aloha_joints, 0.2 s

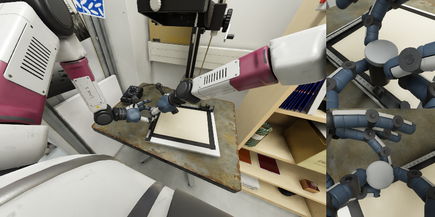R joints 124 -11 47 87 -1 -8 38, 512 241 134, 15 69 -71, 98 -20 0, 29, tips 0 -25 144, 23 89 140, 0 22 146, -23 89 140. L joints 134 27 -15 128 112 -65 -100, 508 251 106, 71 -59 -38, -67 -74 -8, 23, tips 0 21 144, 23 -78 145, 0 -19 146, -23 -78 145. Torso joints 219. Camera 144 34 510, 69 30 -66, 40 -92 0
[2.336, 0.470, -0.268, 2.238, 1.952, -1.134, -1.750, 0.18, 0.000, 0.021, 0.144, 0.023, -0.078, 0.145, 0.000, -0.019, 0.146, -0.023, -0.078, 0.145, 2.158, -0.194, 0.812, 1.515, -0.019, -0.138, 0.661, 0.23, 0.000, -0.025, 0.144, 0.023, 0.089, 0.140, 0.000, 0.022, 0.146, -0.023, 0.089, 0.140, 0.219]

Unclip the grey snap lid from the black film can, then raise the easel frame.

[2.336, 0.471, -0.269, 2.240, 1.953, -1.135, -1.752, 0.06, 0.000, -0.012, 0.125, 0.023, -0.079, 0.145, 0.000, 0.029, 0.113, -0.023, -0.079, 0.145, 2.163, -0.194, 0.812, 1.517, -0.017, -0.139, 0.663, 0.11, 0.000, 0.011, 0.126, 0.023, 0.087, 0.141, 0.000, -0.027, 0.113, -0.023, 0.087, 0.141, 0.219]
